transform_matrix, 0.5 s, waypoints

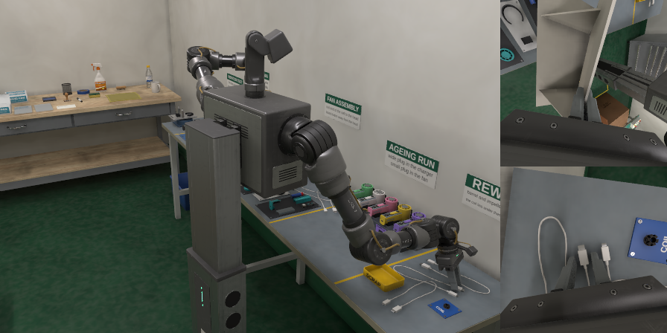R 532 -504 820, 8 -33 -94, -97 -24 0, 28. L 333 416 1198, -31 -39 -87, -54 -67 50, 3. Base. Camera -773 -1149 1782, 53 76 -38, 82 -57 -1
right matrix: 0.229 -0.970 0.084 0.532 -0.910 -0.244 -0.335 -0.504 0.345 0.000 -0.939 0.820; gripper: 0.028
left matrix: 0.779 -0.544 -0.313 0.333 -0.627 -0.673 -0.392 0.416 0.003 0.501 -0.865 1.198; gripper: 0.003
base: 0.000 0.000 0.000

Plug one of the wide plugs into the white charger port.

right matrix: 0.229 -0.970 0.084 0.532 -0.910 -0.244 -0.334 -0.505 0.345 0.000 -0.939 0.813
left matrix: 0.779 -0.542 -0.315 0.333 -0.627 -0.671 -0.395 0.416 0.003 0.505 -0.863 1.199; gripper: 0.000
